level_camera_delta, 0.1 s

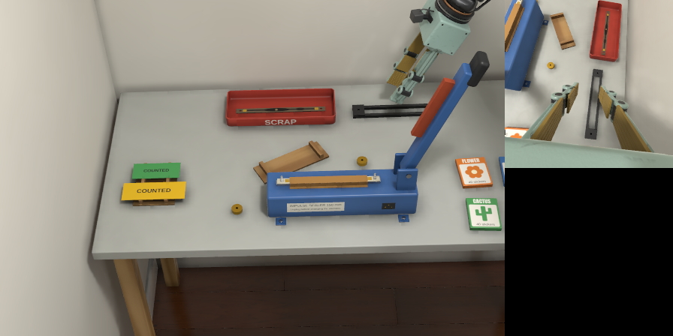R 287 1371 1576, -44 90 -1, 1 1 100, 56. Base. Camera 1486, -4 72 69, 100 5 0

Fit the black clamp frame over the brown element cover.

R513534521502501500500 B500500500
